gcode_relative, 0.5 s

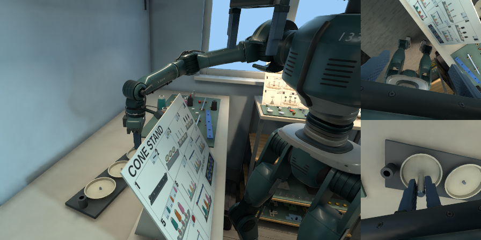R 537 -307 884, 0 -1 -100, 42 91 -1, 16. L 352 -9 1257, 0 0 -100, 0 -100 0, 110. Base. Camera 689 350 1295, -40 -81 -42, -90 43 3

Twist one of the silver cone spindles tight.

T1 G91 G1 X0.0 Y0.0 Z0.0 A0.1 B-0.1 C-11.4 S0.0
